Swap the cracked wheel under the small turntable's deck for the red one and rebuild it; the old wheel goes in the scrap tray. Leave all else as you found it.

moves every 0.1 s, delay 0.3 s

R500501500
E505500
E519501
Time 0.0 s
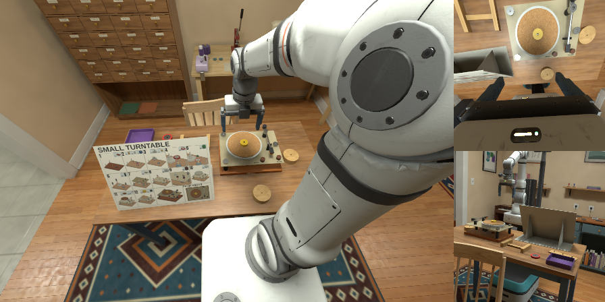C553 R514610359500600499600500505110e533514276 E496553

E540502
E565504
E590506
E613507
E634508
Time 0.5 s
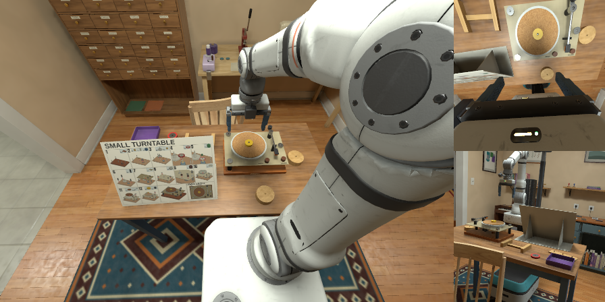C553 R526610357500600499600500496110e537514273 E501553

E652509
E667510
E678511
E685511
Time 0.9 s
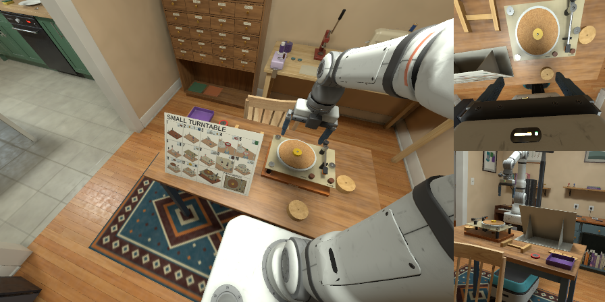C554 R572609338500600499591500457110e550513256 E524554

E687511
E685511
E680511
E670510
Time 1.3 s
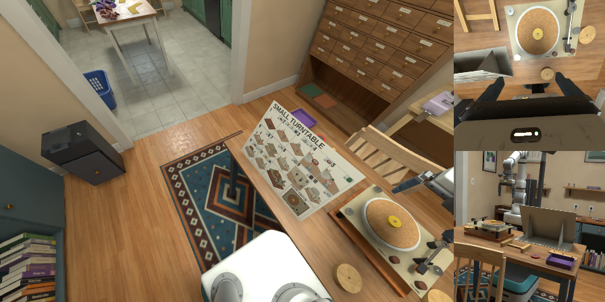C557 R625608251499600500530500405110e550512212 E571557

E657509
E639508
E619507
E596506
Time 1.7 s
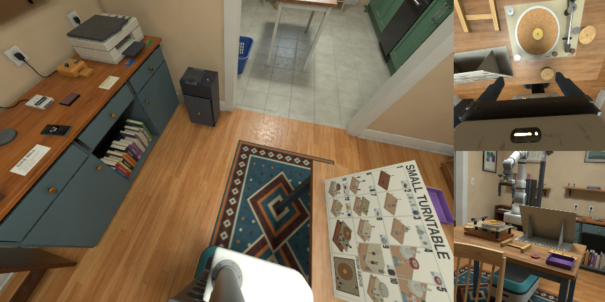C560 R603608161499600500456500410110e521512184 E615560

E571505
E544503
hold
hold
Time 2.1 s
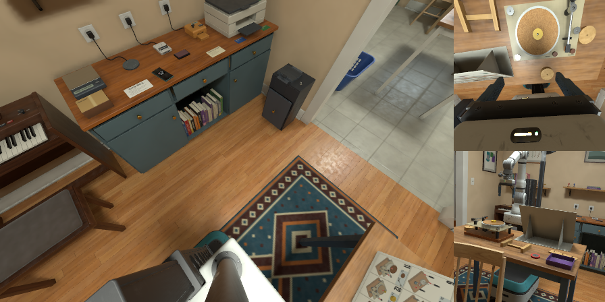C561 R555607121500600500418500442110e494511180 E644562

hold
hold
hold
hold
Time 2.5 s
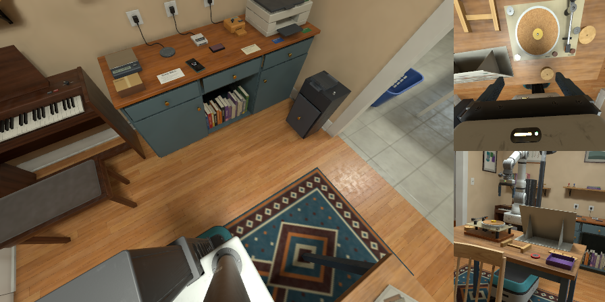C562 R542607116500600501412500452110e488511181 E650562

R499495496500501500500
R497491492500502500500
R495495484500503500500
R493504476500504500500
R491511464500507500500
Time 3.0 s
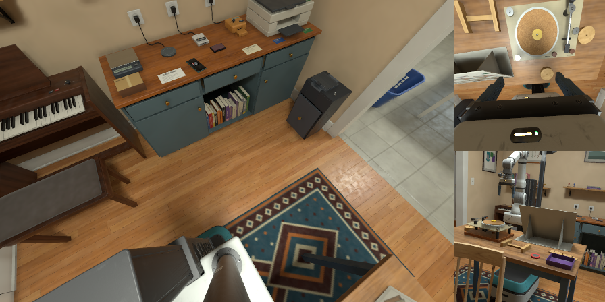C562 R541605114500600501412500453110e488511181 E650562

R488515455500509500500
R486517448500510500500
R485518445499510500500
R484518443499511501500
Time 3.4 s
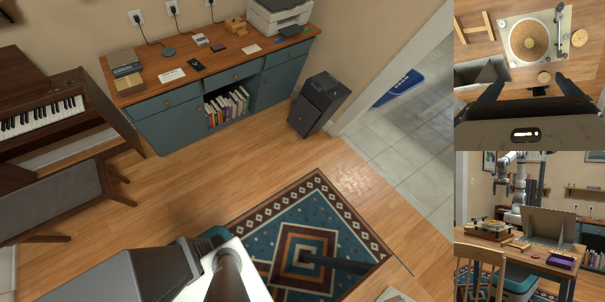C562 R537608100500600501408500461110e493512172 E650562

R484517445499511501500
R487516452499509500500
R489513461499507500500
R493509474499505500500
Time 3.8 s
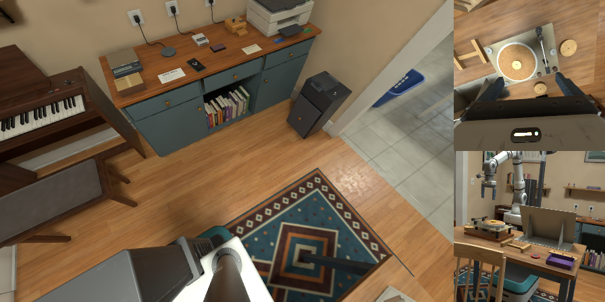C562 R530615078500600501403500476110e498517155 E650562

R496507484499503500500
R498504493
hold
R500500500500500500500
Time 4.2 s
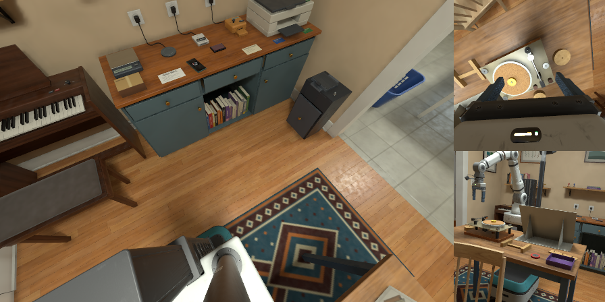C562 R527619066500600501401500483110e499521146 E650562

hold
hold
hold
hold
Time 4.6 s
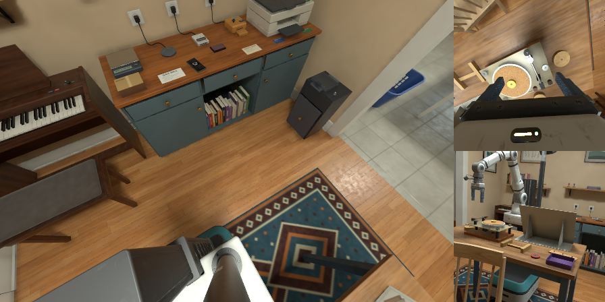C562 R527619065500600500401500484110e499522144 E650562

E496500
E483499
E464498
E440496
E415494
E392493
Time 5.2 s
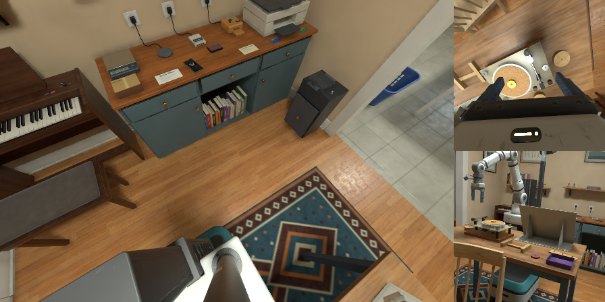C562 R536619066500600500402500478110e504522144 E647562

E371491
E353490
E337489
E325489
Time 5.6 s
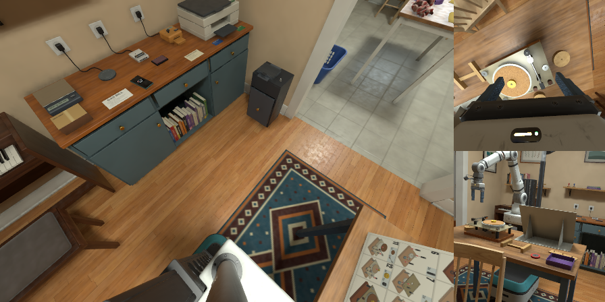C560 R600620094500600500419500441110e540522153 E623560

E317488
E313488
E312488
E316488
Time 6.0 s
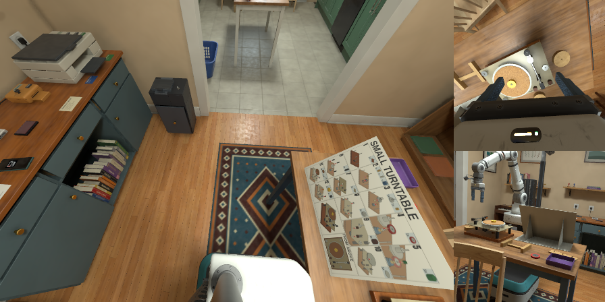C557 R668620193500600500477500403110e583523198 E583558

E323489
E334489
E348490
E366491
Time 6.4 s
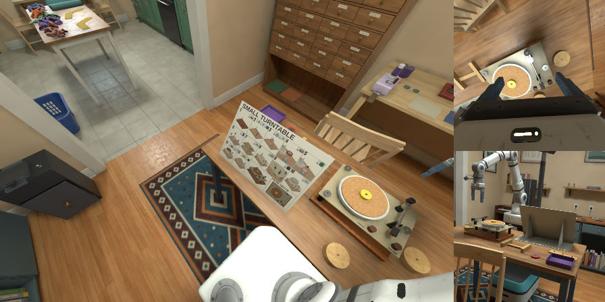C554 R647621323500600500553500415110e584524267 E538555

E386493
E409494
E434496
E460497
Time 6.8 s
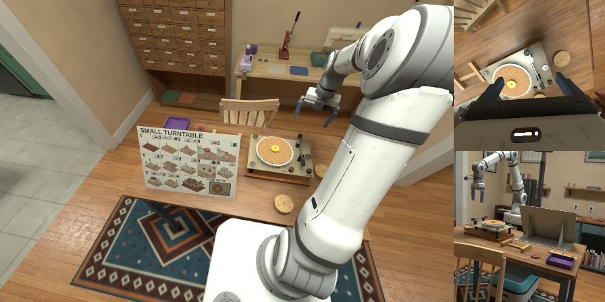C552 R570622391500600500592500460110e550525309 E503552

hold
hold
hold
hold
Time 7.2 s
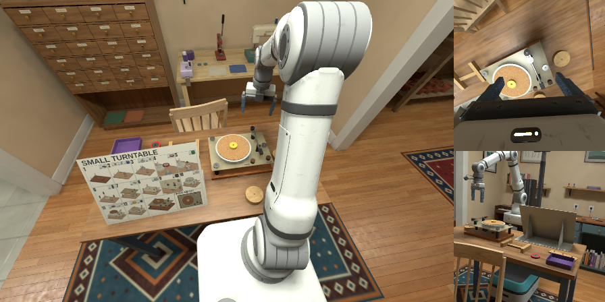C551 R532622402500600500598500482110e531525318 E490552

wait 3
B499500497
B498500491
B496500481
R501501500 B494500469
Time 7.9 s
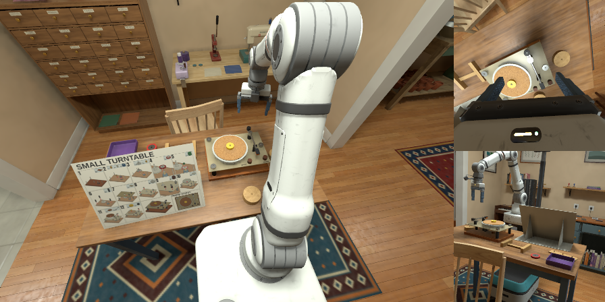C551 R531622402500600499598500482110e531525318 E489551

B491500458
R501501500500501500500 B489499447
R501501499 B488499437
B487498427
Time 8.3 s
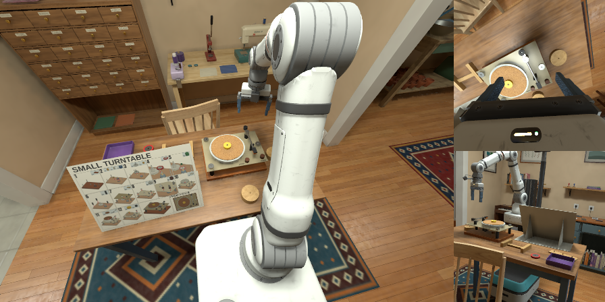C551 R531622402500600499598500482110e531525318 E489551

B485498416
R501501500 B484498406
B482497395
R502501500 B482496386
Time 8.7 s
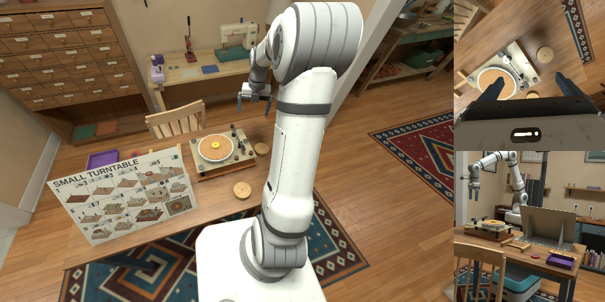C551 R531623402500600499598500482110e531525318 E489551

B480496374
B480496366
B480494363
R501501499 B481494357
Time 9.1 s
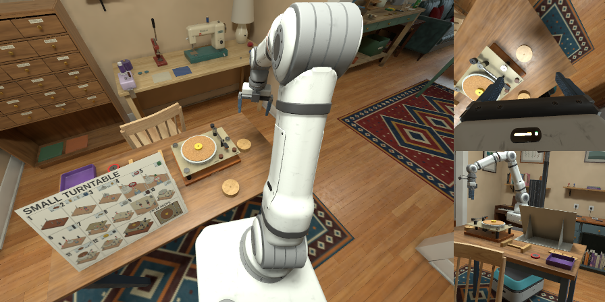C551 R532622402500600499598500482110e529525319 E489551

R500499498 B488489362
B492486366
B479493367
B475494358
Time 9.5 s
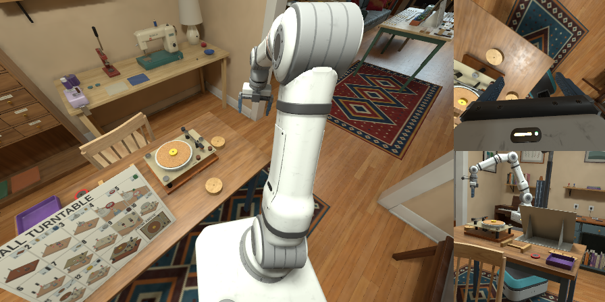C550 R532620405500600501598501481110e529525325 E490551

B493490358
B498489381
B481498397
R479494490 B486494397
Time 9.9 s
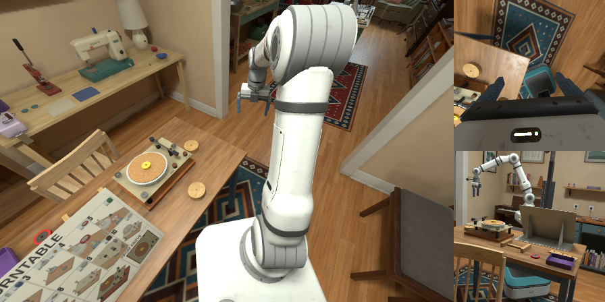C551 R532620405500600501598500481110e529525323 E490552

B495490400
B485497415
B483497413
B492490433
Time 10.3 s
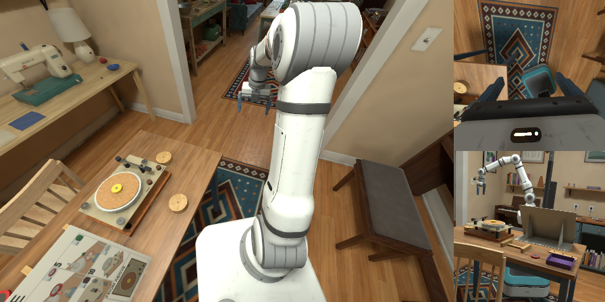C551 R531621404500600501598500481110e528525321 E490552

R500506508 B491490447
R493503501 B491493458
B493491467
R500501501 B494490476
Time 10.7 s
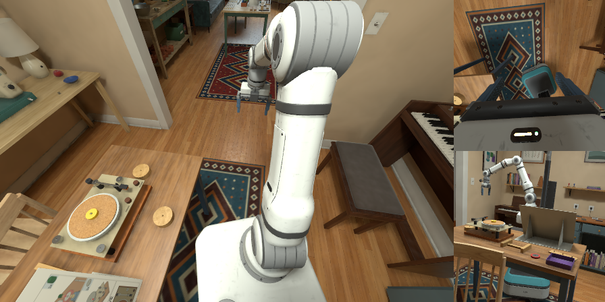C552 R528624401499600499598500482110e525525315 E489551

B494490485
R495500498 B491490498
B485489512
B479489527
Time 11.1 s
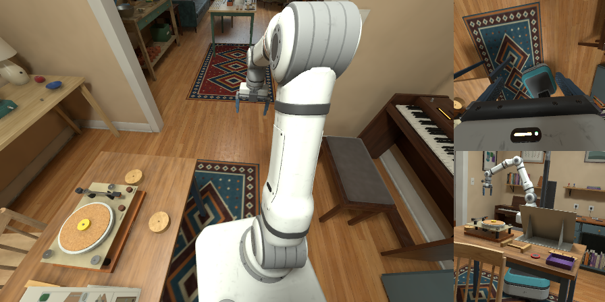C551 R528623402500600499598500482110e526525316 E489551

R498501499500499500500 B473490537
B467491547
R499500499 B463492555
B460494564
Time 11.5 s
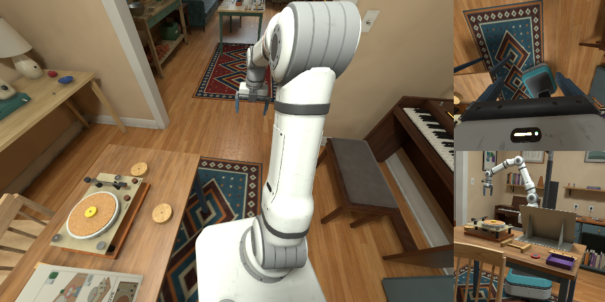C551 R528622402500600499598500482110e527524317 E489551

B457494577
R498501499 B455494588
B455496593
B455497598
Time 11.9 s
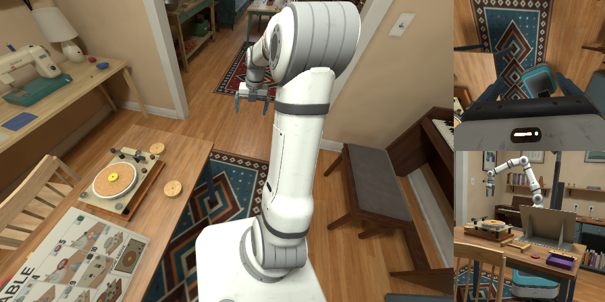C551 R528622402500600499598500483110e527525317 E489551

B454496602
R501499498 B456498600
B458500598
B460498600
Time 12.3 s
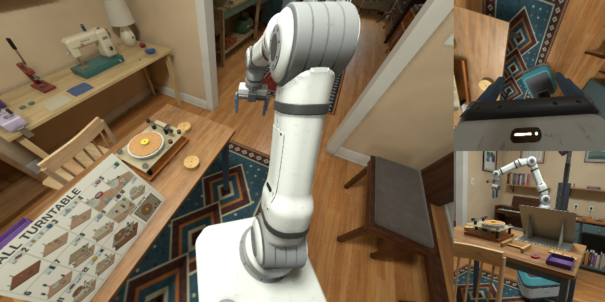C551 R527622402500600499598500483110e526525317 E489551

B463498595
B470502583
B475502581
R500510515 B471499577
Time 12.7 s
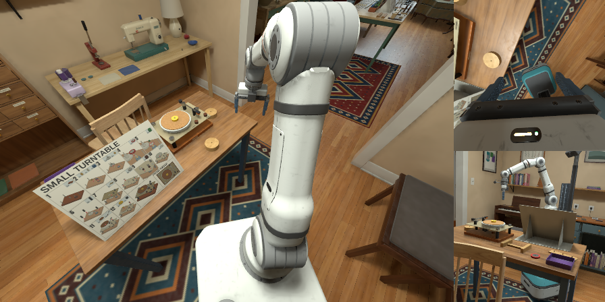C551 R527622402500600500598500482110e525525319 E489551

B478500565
B496502552
R489506510 B502500533
B509497520
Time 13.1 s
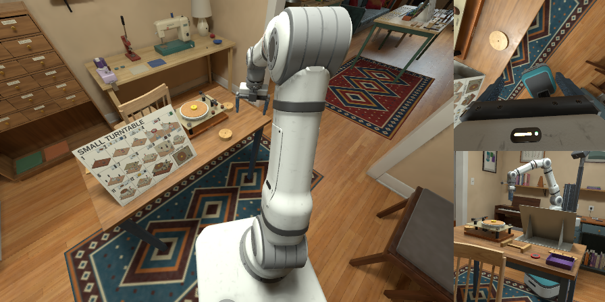C550 R529621408499600500598501482110e526526329 E489551

B521498524
B528498531
B528498535
B522499535
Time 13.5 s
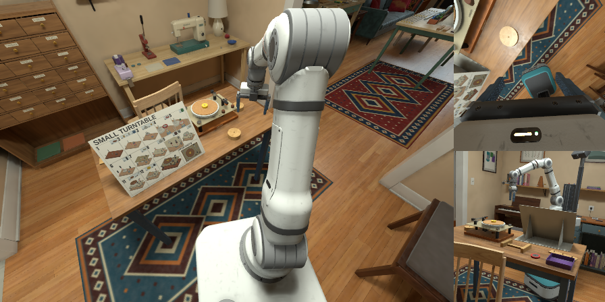C550 R529622408499600500598501483110e527527328 E489551

B514499530
hold
hold
R506505508
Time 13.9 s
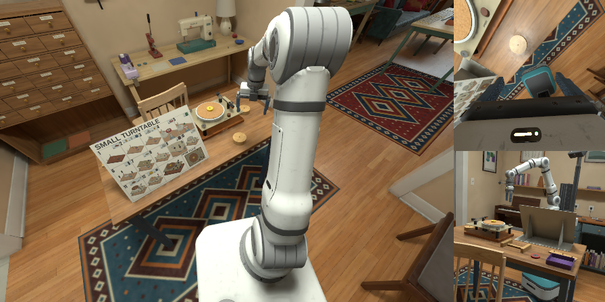C551 R529623405499600499598501482110e527526322 E489551

hold
hold
hold
hold
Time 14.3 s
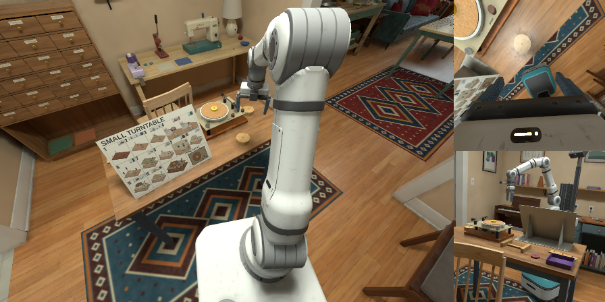C551 R530622408500600499598500483110e529527327 E489551

hold
hold
hold
R499502501 B502500501
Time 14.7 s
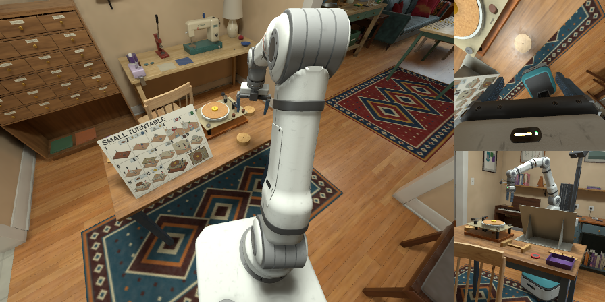C550 R530622408500600499598500483110e529527328 E489551

R499502502 B507500505
B515500512
B523500519
B531500525
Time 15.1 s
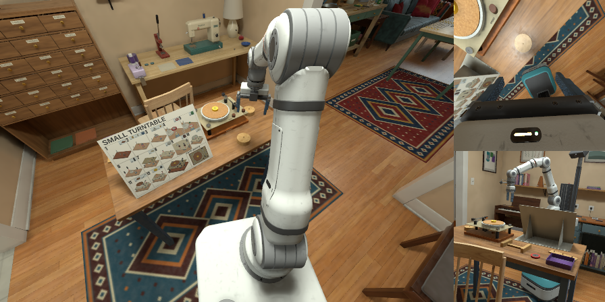C550 R530622408500600500598500483110e529527329 E489551

R499502503 B537501532
B543501539
B548501541
B554501543
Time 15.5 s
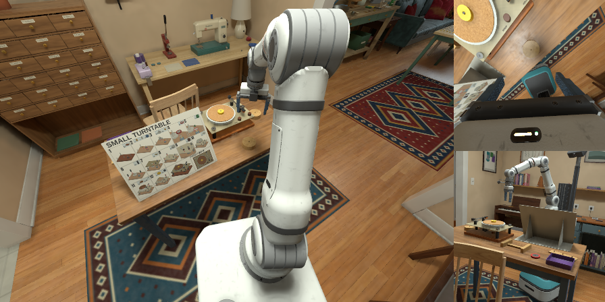C550 R530622408500600500598500483110e530527327 E489551

B554502551
B551502555
B548503555
R503498495 B546504554
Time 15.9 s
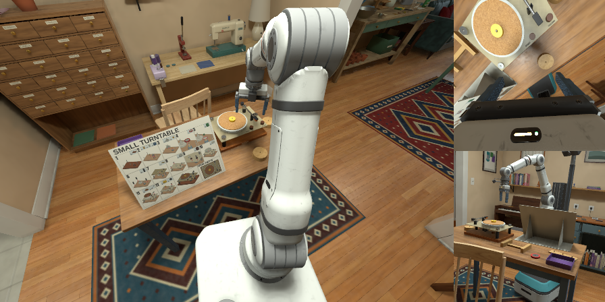C551 R527623407500600499598500483110e526527327 E489551

B542506547
B538510520
R500502502 B532512510
R501501501 B526511508
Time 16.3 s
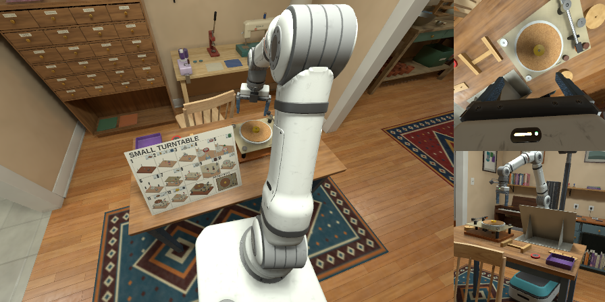C551 R530622403500600500598500483110e530525319 E489551

B519512501
B510513493
hold
R501500498
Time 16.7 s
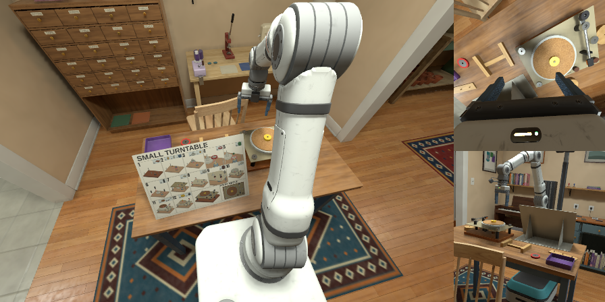C551 R531622402500600499598500483110e531525318 E489551

hold
hold
hold
hold
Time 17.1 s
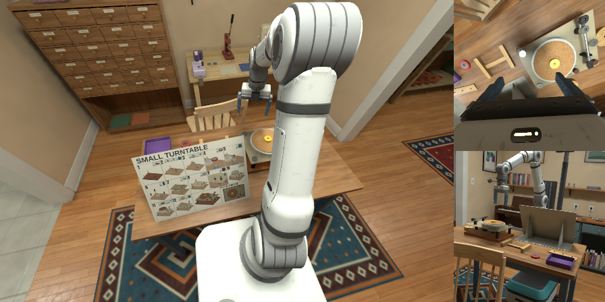C551 R531622402500600499598500483110e531525318 E489551

hold
hold
R500493500500501500500 B500500500
R500486500500504500500
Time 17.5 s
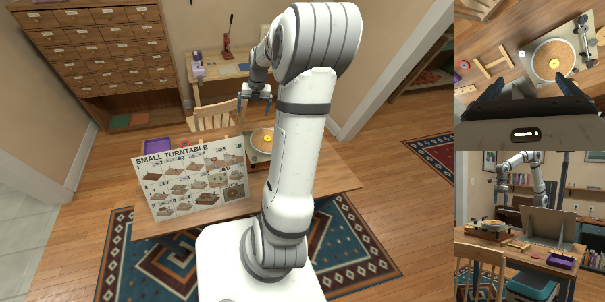C551 R531622403500600499598500483110e531525318 E489551

R499490501500513500500
R499500501500524500460
R499511503500535500460
R498517504500543500460
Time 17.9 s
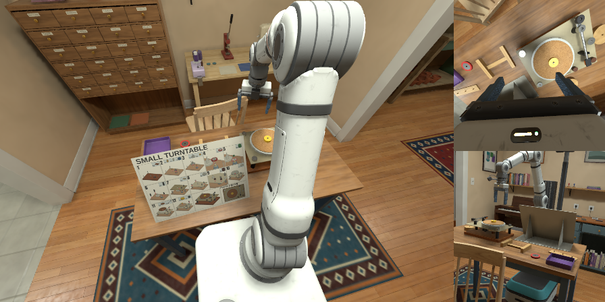C551 R531618403500600499597500474110e531524317 E489551

R497521504500548500460
R497522504500550500460
R498522504500550500460
R498522504500550500460
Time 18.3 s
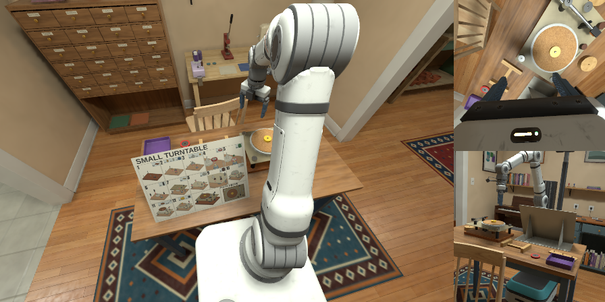C551 R530624404500600499566500425088e530526320 E489551

R498522503500551500465
R497522504501551500500
R497522504500551500500
R498522504500551500500
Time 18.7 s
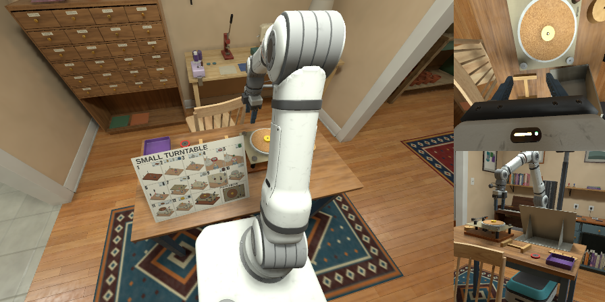C551 R529632406500600499509499400067e530528324 E489551

R498522504500550500500
R498521503501549500500
R498519503501544500500
R498516503500537500500
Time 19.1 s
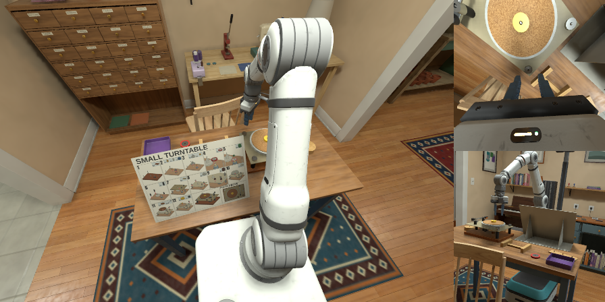C551 R528642407500600499433499426035e530532330 E489551

R499513502500527500500
R499510501500517500500
R500506500500508500500
hold
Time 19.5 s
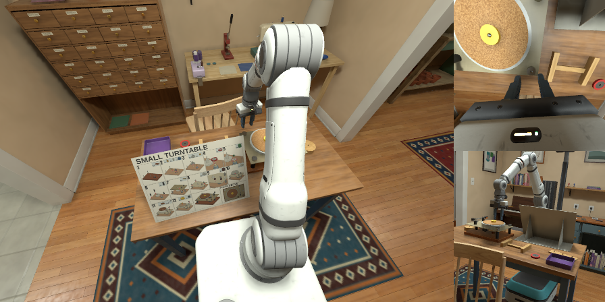C551 R528649409500600499404500472035e529535334 E489551

hold
hold
R498510501
R496520502500499500500
R495528502
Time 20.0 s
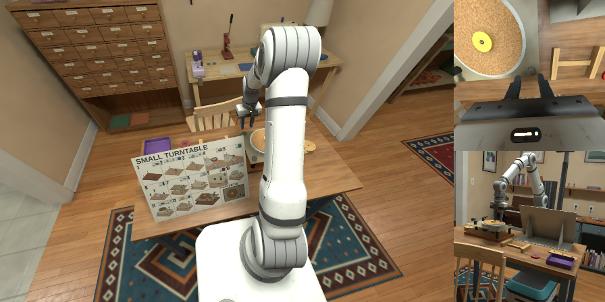C551 R527650409500600499402500479035e529536335 E489551

R496528502
R498525500
R499519500
R499510500
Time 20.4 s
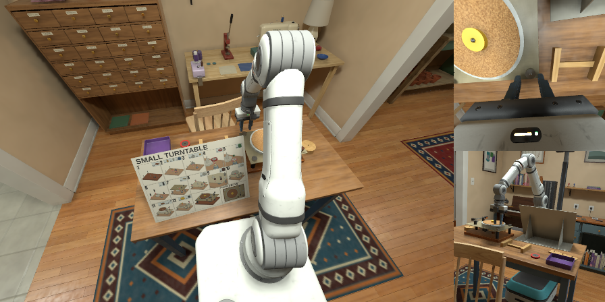C551 R526657409500600499403500478035e528539338 E489551

hold
R500501500
hold
hold
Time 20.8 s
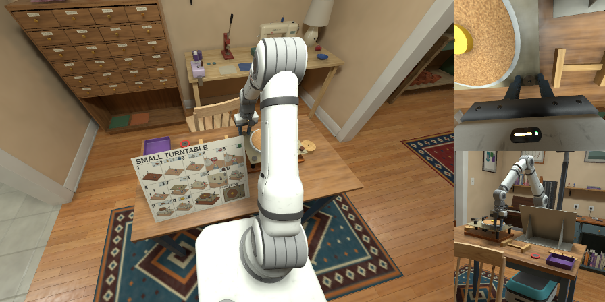C551 R526664410500600499403500478035e528542342 E489551

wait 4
R500502499500499500481
hold
R500501500
hold
hold
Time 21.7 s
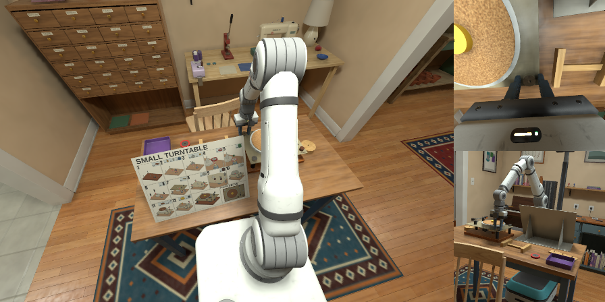C551 R526665410500600499403500477035e528542342 E489551

hold
R500500500500488500500
R500500500501465500500
R499500500501448500500
